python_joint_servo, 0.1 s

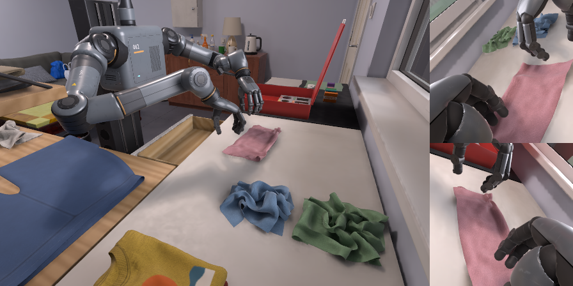R joints 28 58 -33 124 55 -64 17, 544 -137 849, 3 3 -100, 77 64 4, 44, tips 17 17 124, 26 77 125, 6 77 125, -15 77 121. L joints 45 53 -50 119 49 -60 31, 565 46 864, 6 -7 -100, -76 64 -9, 44, tips 16 -16 124, 26 -77 125, 6 -76 125, -15 -76 121. Torso joints 554. Base. Camera 801 -860 1199, -34 81 -47, 92 39 0
right.servo_j([0.484, 1.012, -0.581, 2.166, 0.958, -1.119, 0.303])
right.gripper.move(0.044)
right.move_thumb(0.017, 0.017, 0.124)
right.move_index(0.026, 0.077, 0.125)
right.move_middle(0.006, 0.077, 0.125)
right.move_ring(-0.015, 0.077, 0.121)
left.servo_j([0.780, 0.926, -0.874, 2.082, 0.862, -1.048, 0.533])
left.gripper.move(0.044)
left.move_thumb(0.016, -0.016, 0.124)
left.move_index(0.026, -0.077, 0.125)
left.move_middle(0.006, -0.076, 0.125)
left.move_ring(-0.015, -0.076, 0.121)
torso.move(0.554)
base.move(0.000, 0.000, 0.000)

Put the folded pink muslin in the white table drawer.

right.servo_j([0.514, 0.999, -0.596, 2.131, 1.021, -1.104, 0.209])
left.servo_j([0.820, 0.904, -0.885, 2.003, 0.965, -1.001, 0.388])
left.move_ring(-0.015, -0.077, 0.121)
